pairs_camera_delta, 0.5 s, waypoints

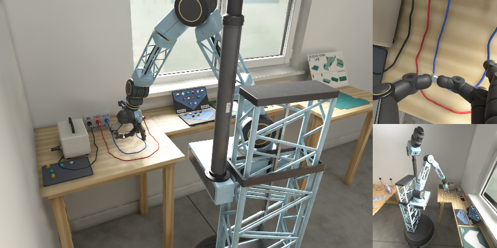R -305 63 1374, -34 78 53, 75 -11 65, 8, tips 0 -18 158, 30 100 174, 0 14 160, -30 100 174. Base. Camera 773, 3 -89 -46

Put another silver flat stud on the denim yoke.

position x=+103 y=-56 z=+97 rotation rx=-1.2 ry=+14.7 rz=+7.5 grip=-8 thumb thumb_x=+0 thumb_y=+4 thumb_z=-2 index index_x=+0 index_y=-5 index_z=+2 middle middle_x=+0 middle_y=-8 middle_z=-4 ring ring_x=+0 ring_y=-5 ring_z=+2 | base forward=+0 left=+0 turn_left=+0.0
